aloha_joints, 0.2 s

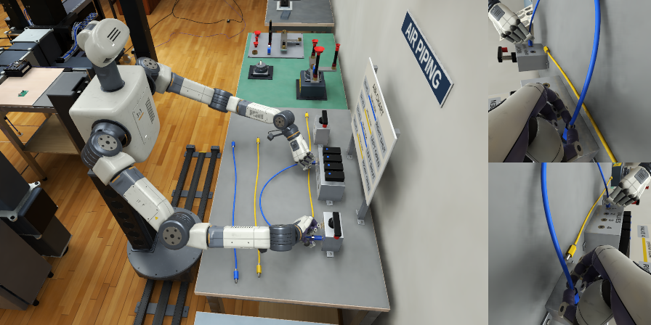R joints 50 28 -25 52 77 -61 -117, 753 -295 887, 70 -4 -71, -2 100 -8, 0, tips 18 36 105, 19 53 107, 7 44 67, -9 40 59, -21 40 53. L joints 55 15 -47 59 63 -47 -88, 757 62 889, 71 4 -70, 3 100 9, 2, tips 20 -33 107, 19 -57 108, 7 -43 65, -10 -41 58, -21 -41 52. Torso joints 710. Base. Camera 600 -877 1895, -9 68 -73, 99 10 -4
[0.955, 0.257, -0.827, 1.027, 1.108, -0.812, -1.529, 0.02, 0.020, -0.033, 0.107, 0.019, -0.057, 0.108, 0.007, -0.043, 0.065, -0.010, -0.041, 0.058, -0.021, -0.041, 0.052, 0.865, 0.493, -0.435, 0.912, 1.346, -1.059, -2.047, 0.00, 0.018, 0.036, 0.105, 0.019, 0.053, 0.107, 0.007, 0.044, 0.067, -0.009, 0.040, 0.059, -0.021, 0.040, 0.053, 0.710, 0.000, 0.000, 0.000]

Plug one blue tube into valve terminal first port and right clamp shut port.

[0.981, 0.225, -0.816, 0.935, 1.153, -0.803, -1.609, 0.00, 0.019, -0.042, 0.102, 0.021, -0.047, 0.102, 0.007, -0.043, 0.064, -0.010, -0.042, 0.056, -0.021, -0.041, 0.052, 0.927, 0.455, -0.438, 0.793, 1.358, -1.064, -2.121, 0.00, 0.018, 0.044, 0.102, 0.020, 0.045, 0.103, 0.007, 0.044, 0.064, -0.010, 0.041, 0.057, -0.021, 0.040, 0.052, 0.710, 0.000, 0.000, 0.001]
